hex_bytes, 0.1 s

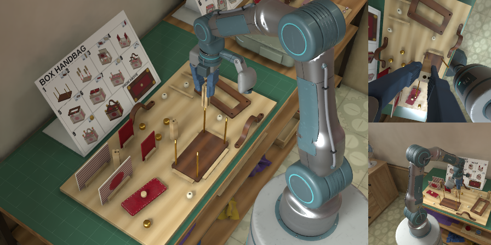R 74 1167 1112, 0 100 0, 82 0 -57, 19. Camera 1404, 0 76 65, 100 0 0

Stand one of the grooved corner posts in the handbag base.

800800833800800800FFF
